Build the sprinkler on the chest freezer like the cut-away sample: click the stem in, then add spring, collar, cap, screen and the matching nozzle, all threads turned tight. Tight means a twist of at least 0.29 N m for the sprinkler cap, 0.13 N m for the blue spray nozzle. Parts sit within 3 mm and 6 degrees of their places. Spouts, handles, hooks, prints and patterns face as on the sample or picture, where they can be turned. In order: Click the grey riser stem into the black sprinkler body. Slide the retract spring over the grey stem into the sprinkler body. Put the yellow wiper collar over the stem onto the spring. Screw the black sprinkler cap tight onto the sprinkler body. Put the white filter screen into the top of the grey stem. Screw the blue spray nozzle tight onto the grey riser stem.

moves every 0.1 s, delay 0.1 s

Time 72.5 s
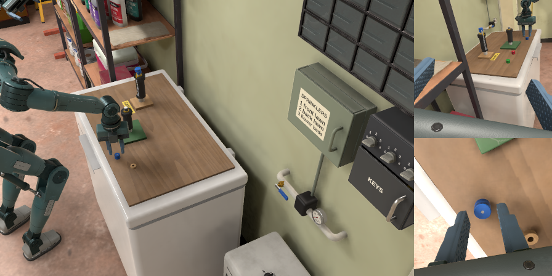C541 R416777543501600500598499518033e358686510 L296715721580507441444542428110e214754704

R500511500
R499506500
hold
hold
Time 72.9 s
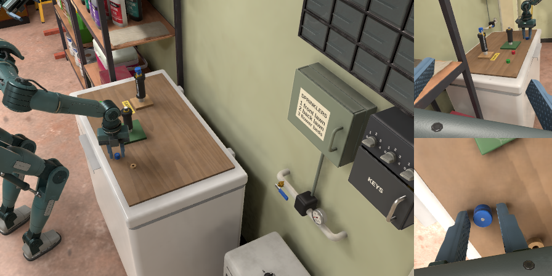C541 R416781543501600500598499518033e360687511 L296715721580507441444542428110e214754704

hold
R501500500500500500467
hold
R500500500
hold
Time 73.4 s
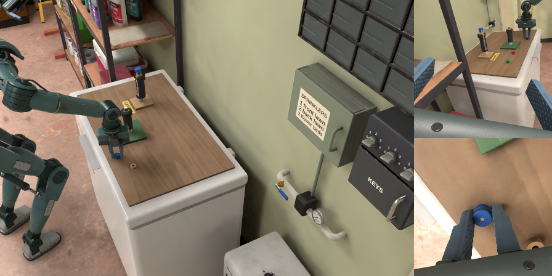C541 R416781542501600500598499518021e360687511 L296715721580507441444542428110e214754704

hold
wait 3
R500489501
R501477502500498500500
R502465507500488500500
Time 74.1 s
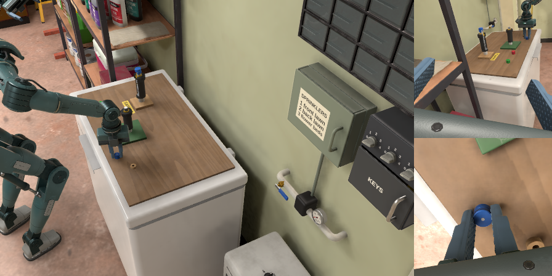C541 R416779543501600500598499518020e359686511 L296715721580507441444542428110e214754704

R502459514500476500500e493498496
R503461518500467500500e498502498
R504468520500463500500e503504501
R505475522500463501500e508505504
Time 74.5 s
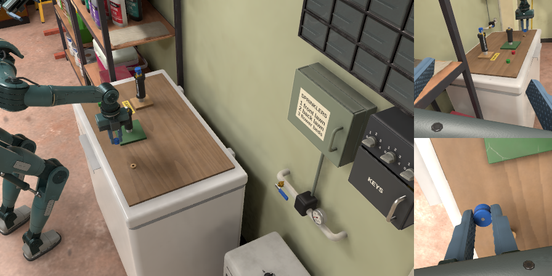C541 R417763547501600500589499546020e356685509 L296715721580507441444542428110e214753704

R505478523500463501500e510506505
R505480522500463500500e511506506
R504482523500462500500e513509507
R504485524500462500500
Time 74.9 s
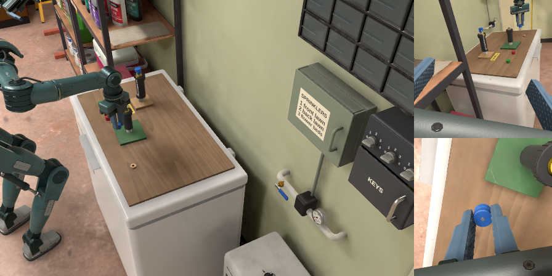C541 R419752558500600500545500589020e361689512 L296715721580507441444542428110e214753704

R505486524500463500500
R505488524500463500500
R505489524500463500500
R505491524500463500500
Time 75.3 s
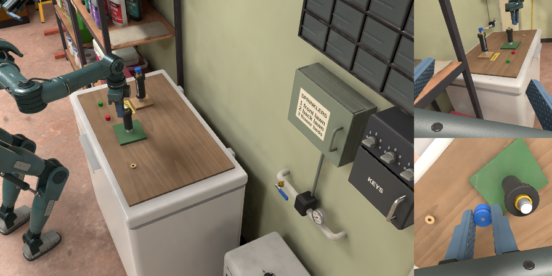C541 R420747567500600500499500600020e366691515 L296715721580507441444542428110e214753704

R505493524500466500500
R504495520500473500500
R503498514500482500500
R502499507500491500500
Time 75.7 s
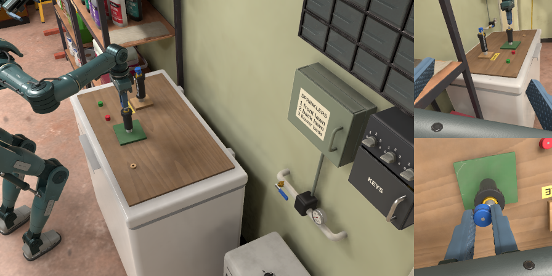C541 R422744577500600500453500588020e373695521 L296716721580507441444542428110e214753704

hold
hold
hold
R499504500501500500500
R498508500
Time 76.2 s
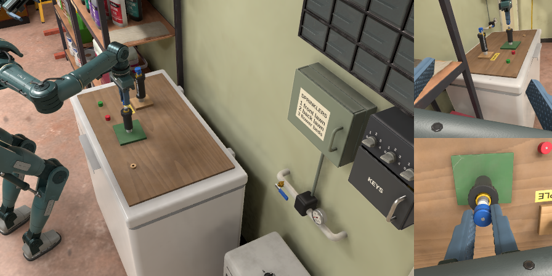C541 R423744578500600500446500584020e374696522 L296715721580507441444542428110e214753704

R499510499
R500510499
R500509500
R500508500
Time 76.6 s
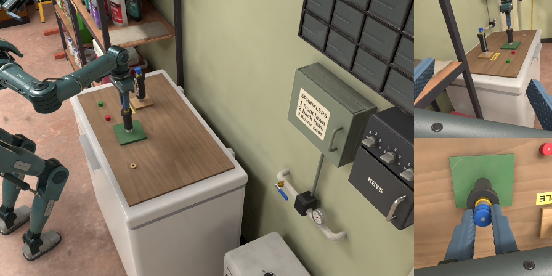C541 R422747578500600501446499584020e374696521 L296715721580507441444542428110e214753704

R500505500
hold
hold
R500504500500524500500
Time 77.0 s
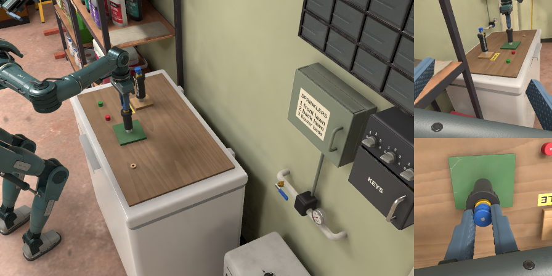C541 R422749578500600501446500584020e374696521 L296715721580507441444542428110e214753704

R500504500500548501500
R500504500500559501500
R500504500500560500500
R500504500500560500500
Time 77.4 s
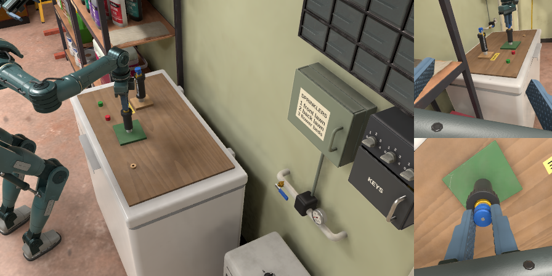C541 R422749578500600501508499600020e374696521 L296716721580507441444542428110e214753704

R500504500500561501500
R500504500500561501500e501503500
R500504500500561500500e500503500
R500504500500560500500
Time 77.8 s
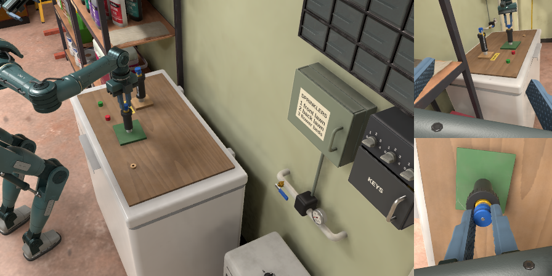C541 R422749578500600501581500558020e374696521 L296716721580506441444542428110e214753704

R500504500500560501500
R500504500500561501500
R500504500500561500500
R500504500500561500500
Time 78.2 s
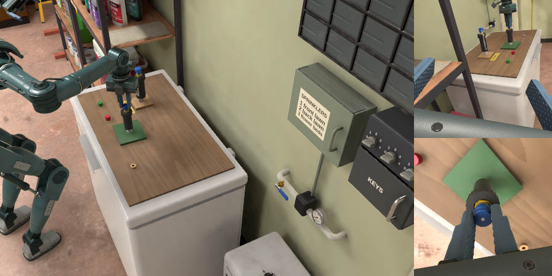C541 R422749578500600501597500476020e374696521 L296715721580506441444542428110e214754704

R500504500500561501500
R500504500500560501500
R500504500500560501500
R500504500500561501500
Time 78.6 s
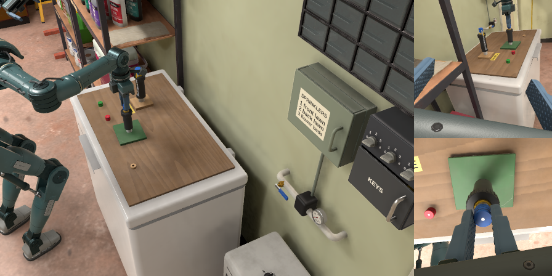C541 R422749578500600501534501406020e373695521 L296715721580507441444542428110e214754704

R500504500500561501500
R500504500500561500500
R500504500500561501500e501502500
R500504500500560501500e500504499
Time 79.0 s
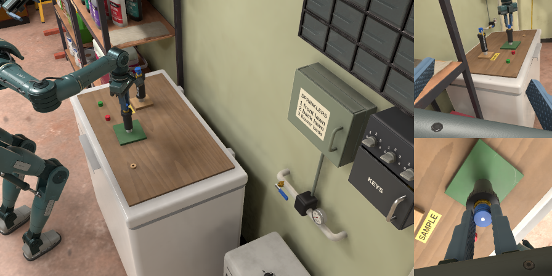C541 R422749578500600501459501409020e373695521 L296715721580507441444542428110e214754704

R500504500500560500500
R500504500500561501500
R500504500500561501500
R500504500500560501500
